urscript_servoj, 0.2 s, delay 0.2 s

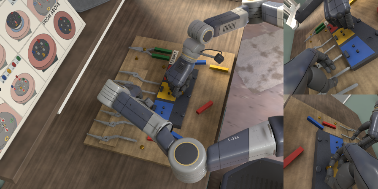R joints 40 63 -82 100 71 -65 -12, 462 -38 39, 1 0 -100, 41 91 0, 0, tips 18 36 106, 19 53 108, 7 45 63, -10 42 56, -22 42 51. L joints 23 81 -84 50 113 -73 -69, 593 84 53, 0 0 -100, -1 100 0, 18, tips 15 -30 124, 23 -63 125, 6 -63 125, -10 -41 66, -21 -39 59. Torso joints 496. Base. Camera 267 815 1094, 24 -59 -77, -95 -32 -5
servoj([0.7019, 1.1041, -1.4293, 1.7379, 1.2433, -1.1310, -0.2042]) # right
rq_move(255) # right
set_thumb([0.018, 0.036, 0.106]) # right
set_index([0.019, 0.053, 0.108]) # right
set_middle([0.007, 0.045, 0.063]) # right
set_ring([-0.010, 0.042, 0.056]) # right
set_little([-0.022, 0.042, 0.051]) # right
servoj([0.4091, 1.4078, -1.4637, 0.8656, 1.9760, -1.2827, -1.2119]) # left
rq_move(207) # left
set_thumb([0.015, -0.030, 0.124]) # left
set_index([0.023, -0.063, 0.125]) # left
set_middle([0.006, -0.063, 0.125]) # left
set_ring([-0.010, -0.041, 0.066]) # left
set_little([-0.021, -0.039, 0.059]) # left
set_torso([0.496])
set_base([0.000, 0.000, 0.0000])

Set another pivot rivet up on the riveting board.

servoj([0.7095, 1.0914, -1.4376, 1.7292, 1.2379, -1.1224, -0.2200]) # right
set_thumb([0.018, 0.040, 0.104]) # right
set_index([0.020, 0.049, 0.106]) # right
set_middle([0.007, 0.044, 0.063]) # right
set_little([-0.021, 0.042, 0.051]) # right
set_index([0.024, -0.063, 0.126]) # left
set_middle([0.006, -0.063, 0.126]) # left
set_ring([-0.010, -0.041, 0.067]) # left
set_little([-0.021, -0.039, 0.060]) # left
set_base([0.000, 0.000, -0.0001])
